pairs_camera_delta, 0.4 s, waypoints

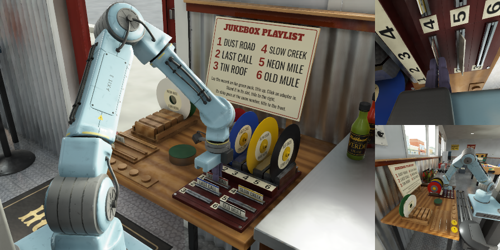R 85 144 1080, 3 90 43, -65 34 -68, 3. Base. Camera 647, -3 -90 -44

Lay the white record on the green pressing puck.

position x=+1 y=-7 z=-3 rotation rx=+0.0 ry=+0.0 rz=-0.1 grip=+10 | base forward=+0 left=+0 turn_left=+0.0
